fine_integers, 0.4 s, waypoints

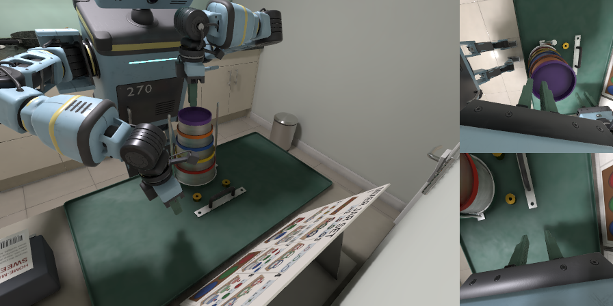R 573 -154 98, 0 24 -97, 100 1 0, 32. L 375 19 272, 0 0 -100, 95 -33 0, 15. Base. Camera 953 -313 572, -60 53 -59, 61 79 9
57269,-15370,9778,-20828,-21067,-2512,3204,37526,1901,27214,25565,18226,17,1550,0,0,0

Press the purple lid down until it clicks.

57321,-15397,9833,-20829,-21066,-2520,3204,40424,698,25853,25575,18229,23,0,-4,3,-1
